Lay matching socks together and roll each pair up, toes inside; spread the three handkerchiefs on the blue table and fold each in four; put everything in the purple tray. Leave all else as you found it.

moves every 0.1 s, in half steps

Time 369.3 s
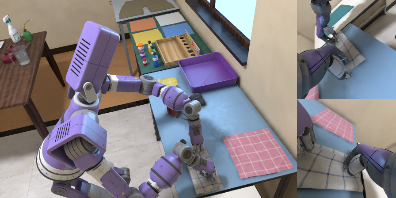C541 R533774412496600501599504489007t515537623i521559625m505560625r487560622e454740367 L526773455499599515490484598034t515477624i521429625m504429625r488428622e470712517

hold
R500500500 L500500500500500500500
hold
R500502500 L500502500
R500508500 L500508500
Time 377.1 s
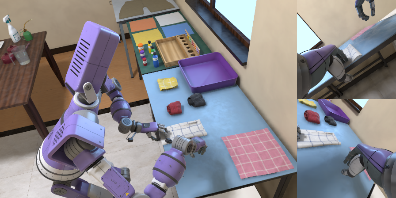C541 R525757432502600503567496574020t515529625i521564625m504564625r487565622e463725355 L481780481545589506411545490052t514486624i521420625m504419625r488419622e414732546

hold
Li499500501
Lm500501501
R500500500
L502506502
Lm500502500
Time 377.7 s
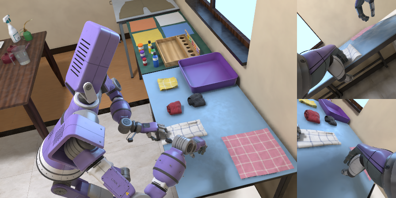C541 R525757432502600502567497574020t515529625i521564625m504564625r487565622e464725355 L481780481546589506412546490053t515487624i520419626m504419626r488419622e413732546

hold
L500504502i501500499m500501500r500502500
L496504501500500498500t501495500i500503500m500502500r500506500
L492506499501500494500t500498500i500502500m500503500r500502500
L489504498501500492500t501496500i500502500m500502500r500504500
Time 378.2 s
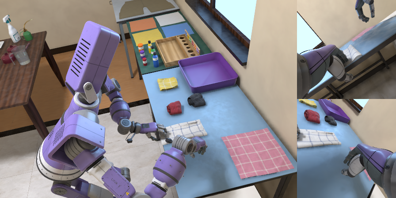C541 R525757432502600502567497574020t515529625i521564625m504564625r487565622e464725355 L481780481549587506413549490049t515484624i521420626m504419626r488423622e413732546

L489504498501500492500t501492499i500505499m500504499r500503500
L489504498501500492500t500499500i500501500m500501500r500501500
L491504497501500492500t500496500i500503500m500503500r500502500
L492504499500498490500t499503500r500498500
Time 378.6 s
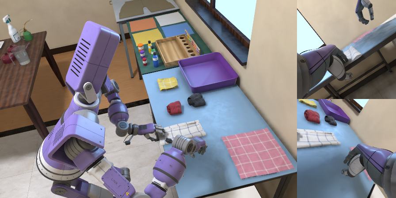C541 R525757432502600502567497574020t515529625i521564625m504564625r487565622e464725355 L479781480554584506417555491044t515480624i521422626m504421626r488425622e411734545

L490504500500498490500t500499500i500502500m500501500r500502500
L489504498502500489500t500493499i500505499m500503499r500503500
L491504497503500491500t500500501i500501500m500501500r500502500
L493502497501500494500t500496500i500504500m500503500r500503500
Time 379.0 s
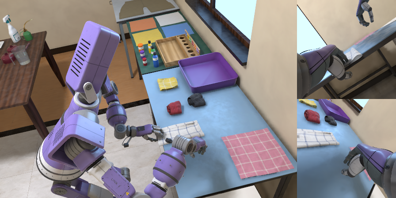C541 R525757432502600502567497574020t515529625i521564625m504564625r487565622e464725355 L477781480560580508421561491040t515478624i521423625m504422625r488427622e408735544

L498502500t500505500i500502500r500497500
Lt500503500m500503500
hold
Lt500499500i500503500m500504500r500502500
L502500502t500497500i500502500m500502500r500505500
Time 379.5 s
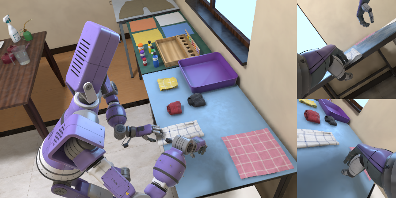C541 R525757432502600502567497574020t515529625i521564625m504564625r487565622e464725355 L477781480561579507422561491042t515481624i521424625m504424626r488425622e408735544

L504498501t501489498i500506499m500504499
L506498501t500496500i500504500m500505499r500504500
L508496501t500497500i500505500m500506500r500504500
L506496501498500502500t499500501
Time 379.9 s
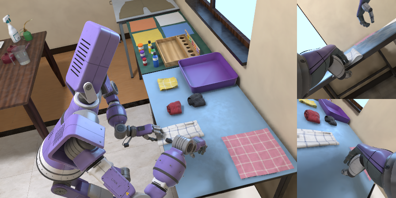C541 R525757432502600502567497574020t515529625i521564625m504564625r487565622e464725355 L478780480561579507421561491031t515474624i521429625m504428625r488431622e409735544

L506496501499500504500t500498500i500505500m500505500r500504500
L504496501t500497500i500505500m500505500
L504496499499500506500t500497500i500505500m500505500r500504500
L504496499t500497500i500505500m500505500
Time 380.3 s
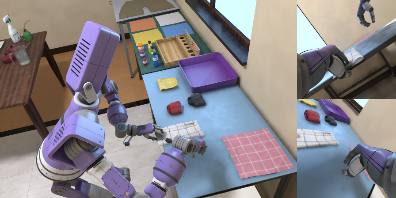C541 R525757432502600502567497574020t515529625i521564625m504564625r487565622e464725355 L479779480559581507420559490024t515472624i521434625m504433626r488435622e409734544

L504496501499500506500t500497500i500505500m500506500r500504500
L504496501499500508500t500497501
L506494501500500510500t500497501i500505500m500506500r500504500
L506494501498500513500t500496500m500505499
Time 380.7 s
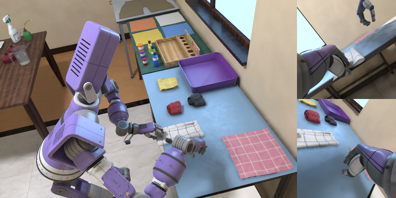C541 R525757432502600502567497574020t515529625i521564625m504564625r487565622e464725355 L480778480554584507417554490016t515469625i521439626m504437626r488439622e410734545

L504494501498500513500t500491497i500506498m500505498r500506500
L504492501500500512500t501480493i499512496m501508497r500507500
L506488501500500510500t502475489i499515494m501509496
L506486501497500509500t503478490i499514495
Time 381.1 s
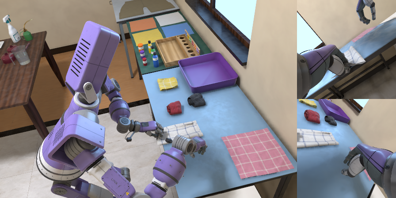C541 R525757432502600502567497574020t515529625i521564625m504564625r487565622e464725355 L480776480547588506412547490000t516458622i520444624m504444624r488446622e412732546

L504488499497500509500
L502490500499500508500t502482492i500513495
L502492500t502483493m500506498r500501500
L502496500501500504500t502486494i500512495m500505498
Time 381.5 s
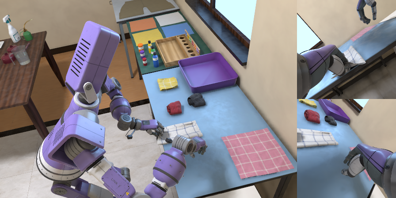C541 R525757432502600502567497574020t515529625i521564625m504564625r487565622e464725355 L481775480542591505410542489000t516458622i521444625m504444624r488447622e413731547

Lt501488495i499511496r500502500
L500500500t501490496i499510497m500504499
Lt501491497i499509497
Lt501492497i500508497
Lt501493498i500507498
Lt500495499i500506498m500503499
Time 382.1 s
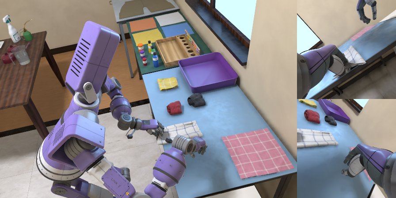C541 R525757432502600502567497574020t515529625i521564625m504564625r487565622e464725355 L481774480541591505410542489000t516459623i521445625m504444625r488449622e414731547

L502494500498500502500
L506488501499500504500t500493498i500507498r500501500e513490506
L513478504500500510500t501491496i500508497m500504498
L519470505499500516500t501490496
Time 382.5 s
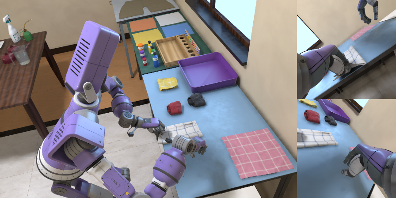C541 R525757432502600502567497574020t515529625i521564625m504564625r487565622e463725355 L482771481536593504408537489000t516459623i522445625m504445625r488449622e416730547

L523466504497500519500i499508497
L525466504497500517500
L529466505497500517500r500501500
L532468507499500516500
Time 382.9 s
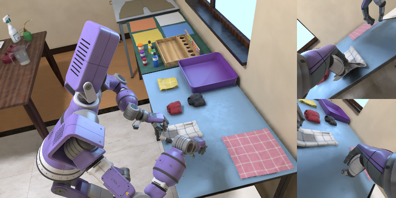C541 R525757432502600502567497574020t515529625i521564625m504564625r487565622e463725355 L488765482525597502404525488000t516459623i521445625m504445625r488450622e422727548

L536470506499500516500
L538474506499498514500
L538480506499498514500
L540484505499500514500e538484495
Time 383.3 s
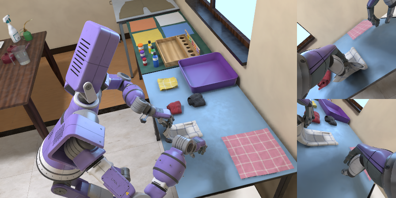C541 R525757432502600502567497574020t515529625i521564625m504564625r487565622e463725355 L495760483514599502402514487000t516459623i521445625m504445625r488450622e430725547

L542486507498500513500e536484496
L542488507498500513500e533486494
L544490506498498513500
L544492506498498513500
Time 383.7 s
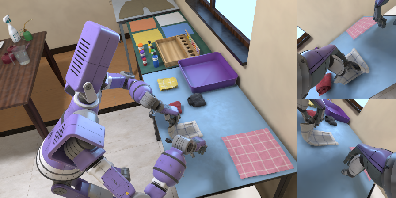C541 R525757432502600502567497574020t515529625i521564625m504564625r487565622e463725355 L503758484505600500401505487000t516459623i521445625m504445625r488450622e437722546

L544496506498498513500
L544500506499500514500
L542508507499500516500
L542514507497498517500
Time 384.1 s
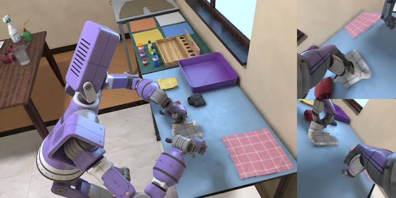C541 R525757432502600502567497574020t515529625i521564625m504564625r487565622e463725355 L511758486493600499401493486000t516459623i521445625m504445625r488450622e444721543

L542518507497498515500
L540522505497498517500
L538522506499500516500
L538524506499500516500
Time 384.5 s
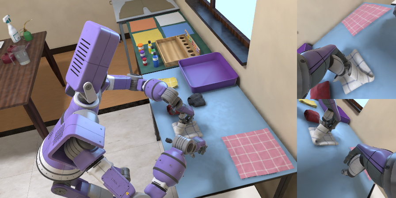C541 R525757432502600502567497574020t515529625i521564625m504564625r487565622e463725355 L519763487481598497403481486000t516459623i521445625m504445625r488450622e449721538

L536524506497500517500
L531524505497500517500
L523520504498500513500
L515514503499500508500
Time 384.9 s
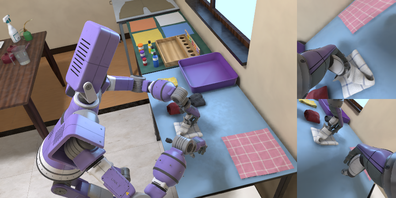C541 R525757432502600502567497574020t515529625i521564625m504564625r487565622e463725355 L524767488471595495406470486000t516459623i521445625m504445625r488450622e455720533

hold
L502502502
hold
hold
hold
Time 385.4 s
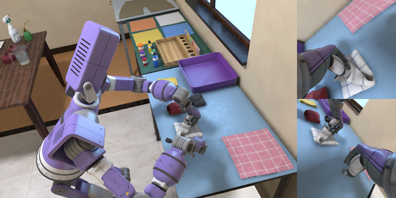C541 R525757432502600502567497574020t515529625i521564625m504564625r487565622e463725355 L525768488470595495406470486000t516459623i521445625m504445625r488450622e456720532

L502500500500498502500
L504500501499496504500
L510500500497492509500
L514500500498490513500
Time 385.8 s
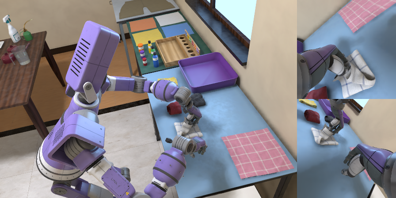C541 R525757432502600502567497574020t515529625i521564625m504564625r487565622e463725355 L526768488466594493408465483000t516459623i521445625m504445625r488450622e457720531

L516500499497490517500
L516502499497490517500
L514502501497488515500
L514504501499488514500
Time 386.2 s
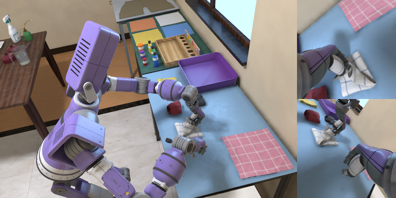C541 R525757432502600502567497574020t515529625i521564625m504564625r487565622e463725355 L529768488456589487414454476000t516459623i521445625m504445625r488450622e462718525

L513506502497488515500
L512508500497488515500
L513510502496488513500
L511512502496490513500
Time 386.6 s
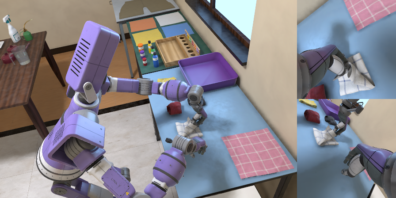C541 R525757432502600502567497574020t515529625i521564625m504564625r487565622e463725355 L531770488448584481422445471000t516459623i521445625m504445625r488450622e466716520

L509510503496492511500
L504506499
L502504500500498502500
L500502500
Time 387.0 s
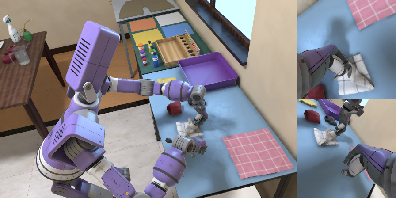C541 R525757432502600502567497574020t515529625i521564625m504564625r487565622e463725355 L532771488445581478425441469000t516459623i521445625m504445625r488450622e468715517

hold
hold
L502500500499502496500t501491497i499507497r500499500
L504500501501506492500t500497500i500502499m501500500r500495500
L506500501503506491500t500504501i500497500m500497500r500493500
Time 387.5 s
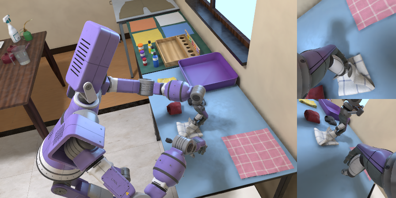C541 R525757432502600502567497574020t515529625i521564625m504564625r487565622e463725355 L532771488447582479423443471000t515459623i521445625m504445625r488449622e468716517

L506502501505506491500t500507501i500496500m500496500r500491500
L506502501505506491500t500510501i500492500m500493500r500493499
L506500501502508489500t500505501i500496501m500497501r500496500e496498513
L506498501503506491500t500506500i500494500m500495500r500493500
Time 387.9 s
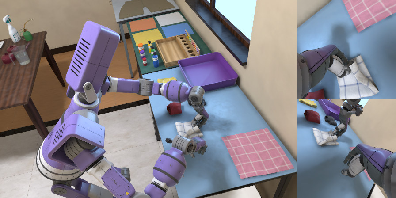C541 R525757432502600502567497574020t515529625i521564625m504564625r487565622e463725355 L534771488452586484418449473014t515467624i521439625m504438625r488440621e467716519

L506498501503506491500t500503500i500498500m500498500r500496500
L506500499501504492500t500506500i500495500m500494500r500493500
L504500499501504492500t500502500i500498500m500498500r500498500
L506498499503504491500t500506500i500494500m500494500r500494500
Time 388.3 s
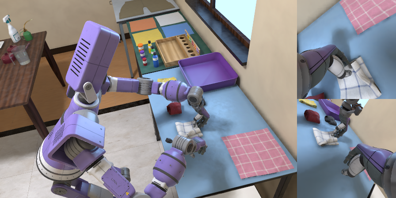C541 R525757432502600502567497574020t515529625i521564625m504564625r487565622e463725355 L535771488457589487414455475023t515472624i521434626m504434625r488434622e466716520

L506498499503506493500t500502500i500498500m500498500r500498500
L506498497503506493500t500506500i500494500m500494500r500494500
L506498499503504491500t500502500i500498500m500498500r500498500
L506498499501504492500t500507500i500494500m500494500r500494500
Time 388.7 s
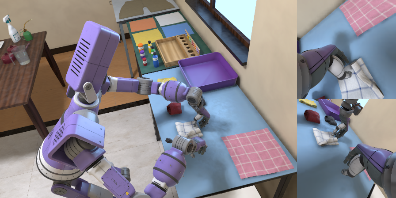C541 R525757432502600502567497574020t515529625i521564625m504564625r487565622e463725355 L536771488461592490411460478032t515477624i521429625m504429625r487429622e466716521

L504498499501504492500t500502500i500498500m500498500r500498500
L504498499503506491500t500507500i500494500m500494500r500494500
L504498499503506493500
Li500496500m500496500r500496500
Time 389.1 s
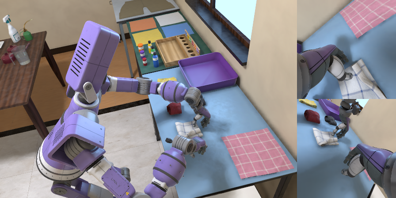C541 R525757432502600502567497574020t515529625i521564625m504564625r487565622e463725355 L538770488466594493408465481043t515482624i521424626m504424625r487423622e465717522

L502500500500500498500
hold
hold
L498502498502502489500t500499500i500501500m500501500r500501500
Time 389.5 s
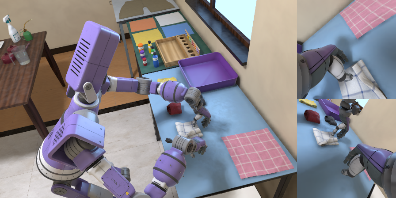C541 R525757432502600502567497574020t515529625i521564625m504564625r487565622e463725355 L538770488467594493408466481047t515484624i521423626m504422625r487422622e464717523

L496502499504504479500m501500500r500502500
L495504497505504473500m500502500
L495504497503504473500t500498500i500502500m500502500r500502500
L495506497504506475500t500496500i500503500m500501500
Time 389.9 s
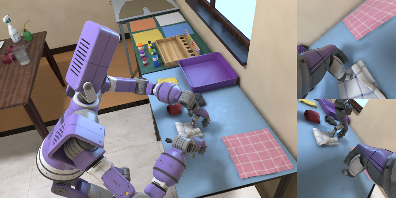C541 R525757432502600502567497574020t515529625i521564625m504564625r487565622e463725355 L538771488483599496403483482044t515483624i521424626m504424625r487424622e459720527

L495504497506506475500t500498500i500502500m500502500
L498500490504504479500t500497500i500502500r500501500
L499498482503504481500t500493499i500504499m500503499r500501500
L500496480501504486500t500499500i500502500m500501500r500501500
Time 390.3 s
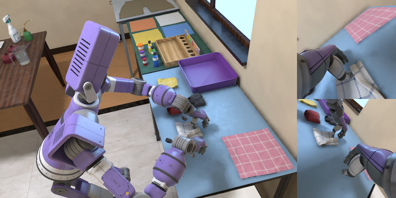C541 R525757432502600502567497574020t515529625i521564625m504564625r487565622e463725355 L538771486499600500401499486037t515479624i521427625m504426625r487425622e455723530

L502496479501502486500t500501500r500502500
L502498479501502486500i500499501m500500501r500501500
L500498480502504487500i500499500e498504498
L502502479501504492500m500501500e501502496
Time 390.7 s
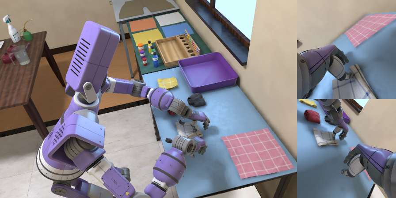C541 R525757432502600502567497574020t515529625i521564625m504564625r487565622e463725355 L539771482509600501401509488038t515479624i521427626m504426626r488426622e454725529

L505506481501502494500e503504491
L505512481
L505510483499502496500
L505510485
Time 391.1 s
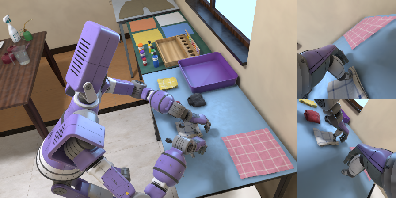C541 R525757432502600502567497574020t515529625i521564625m504564625r487565622e463725355 L540772478512599501401512489038t515480624i521427625m504427625r488426622e454726527

L503510485499502496500
L502508487
hold
L500504500
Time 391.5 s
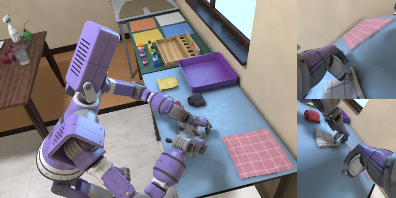C541 R525757432502600502567497574020t515529625i521564625m504564625r487565622e463725355 L540774475514599501401514490038t515480624i521427625m504427625r488426622e454727525

L500500502t500498500i500502500m500501500r500502500
L502480500500502502500t500497500r500506500
L506456497501504504500t500499500m500502500r500502500
L509444494501504506500t500498500i500501500m500501500r500505500
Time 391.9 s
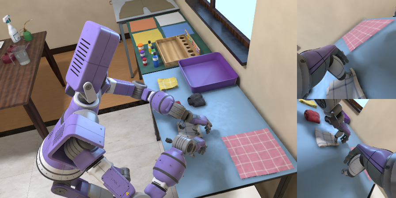C541 R525757432502600502567497574020t515529625i521564625m504564625r487565622e463725355 L541770475513599501401513492034t515478624i521429625m504428625r488430622e456726526

L511444492499504506500t500494499i500504499m500503499r500504500
L521458482499506506500t500496500i500504500m500504500r500502500
L532474472499508508500i500502500m500501500r500502500
L538482465500510510500t500501501m500501501
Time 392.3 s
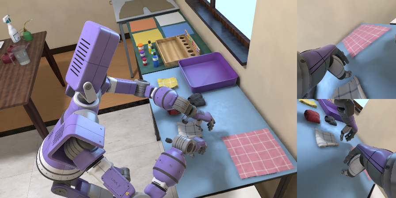C541 R525757432502600502567497574020t515529625i521564625m504564625r487565622e463725355 L545761472508600500400508496027t515474624i521432625m504431625r488433622e461721523

L538484465500510510500r500502500
L524490477t500495499i500503499m500502499
Lt500498500i500502500m500503500
Lt500497499i500501500m500502499
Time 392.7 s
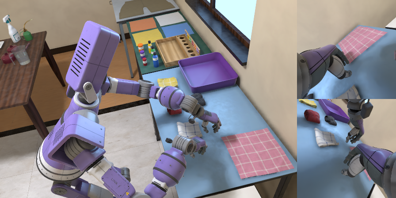C541 R525757432502600502567497574020t515529625i521564625m504564625r487565622e463725355 L550759467503600500400503500023t515472624i521434625m504433625r488435622e467718517

Lt501494499i500502500m500502500
R502500500t500499500i500501500m500501500 Lt500501500i500499500m499500500
R509500494500504500500 L504500499t500497500i500502500m500501500
R520500488500508500500t500498500i500502500m500502500r500502500 L508502499t499504501i500499500m500500501r500498500
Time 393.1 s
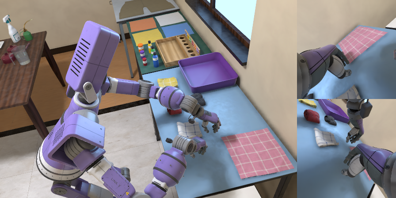C541 R525757432502600502567497574021t515529625i521565625m504565625r487565622e464725355 L550759467503600500400503500021t515470624i521434625m504434625r488435622e467718517

R539502481500512502500m500501500 L515502495500502502500
R558504471498518502500t500498500i500502500m500502500r500502500 L523504494501502504500t500504500i500498500m500498500r500498500e516484485
R567504468498522502500 L527504493t500502500
R567506468498524502500t501498500i500502500m500502500r500502500e523486514 L526508495500502502500t500502500i500498500m500498499r500498500
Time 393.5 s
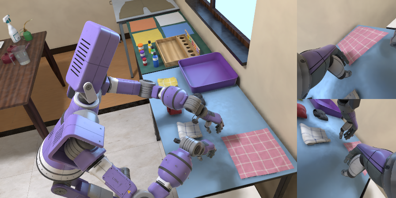C541 R536758426501600502576498565025t514527625i521567625m504567625r487567622e466724357 L554760466501600500400501501025t515473624i521433625m504433625r488433622e470716513

R566508470498524502500 L525508493500502502500
R562510471496524503500t500498500i500502500m500502500r500502500 L524512496501502504500t500503500i500498500m500498500r500497500
R560512473498524502500 L523514494t500502500
R559514475498524502500t500498500i500502500m500502500r500502500 L522514496501502504500t500503500i500498500m500498500r500498500
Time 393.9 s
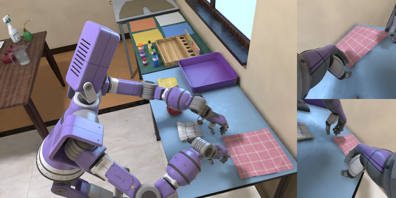C541 R549760421498600500586501551029t515525625i521569625m504569625r487569622e471721362 L559762465499600500400499502029t515475624i521431625m504431625r487430622e472714508

R557516478498524502500m500502500 L520516496
R557516480496524503500t500498500i500502500m500502500r500502500 L519518495498502502500t500502500i500498500m500498500r500498500
R556518482498524502500t500498500m500502500r500502500 L520520496498502502500
R554520484498524500500t500498500i500502500m500502500r500502500 L520518496501502504500t500502500i500498500m500498500r500498500
